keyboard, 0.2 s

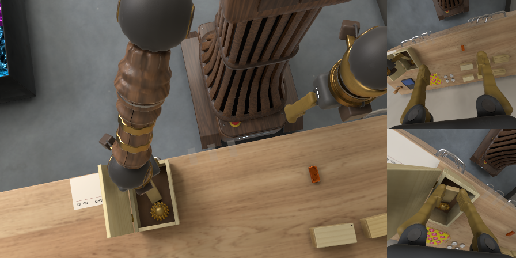R -115 907 92, -2 100 5, 88 0 48, 25. L 220 647 179, 0 100 0, 98 0 20, 100. Camera 983, 0 98 21, 100 0 0

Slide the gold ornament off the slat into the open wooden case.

R> a5 r8 w9 q1 x25
